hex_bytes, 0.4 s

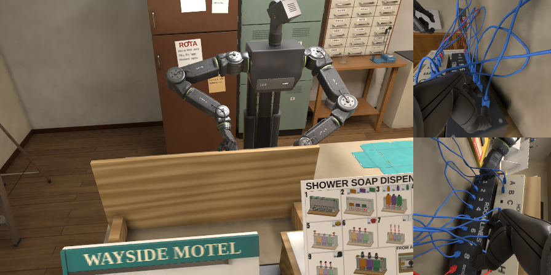R 53 836 1136, -44 68 -59, 81 1 -59, 16, tips 14 19 90, 14 60 91, 5 37 62, -9 34 55, -18 33 50. L 309 935 1035, 1 68 -73, 100 2 3, 11, tips 14 -23 90, 14 -56 92, 5 -37 62, -8 -34 54, -18 -33 49. Base. Camera 1019, -2 54 84, 100 4 0

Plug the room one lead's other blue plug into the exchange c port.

8027FD7F6800800800CC3800800800800800800800800800800800800800800800878BDE6C1800800800CF480780A7FF8047F2800800800800800800800800800800800800800
